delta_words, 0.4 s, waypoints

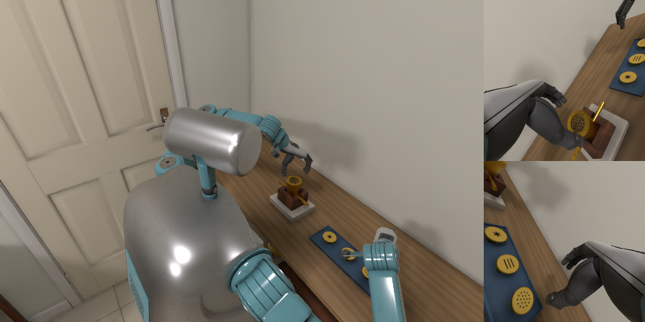R 400 735 525, 28 94 18, 50 -30 81, 65, tips 15 7 125, 21 87 126, 4 87 125. L 183 669 840, 0 100 0, -98 0 -20, 72, tips 15 -3 125, 21 -90 126, 4 -91 125. Base. Camera 1676, -2 59 81, 100 3 0

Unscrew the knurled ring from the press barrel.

R right 2 down 4 near 2 tipnear 1 open 1t500500500i500500499m500500500 L right 0 open 1t500500500i500500500m500500500 B500500500
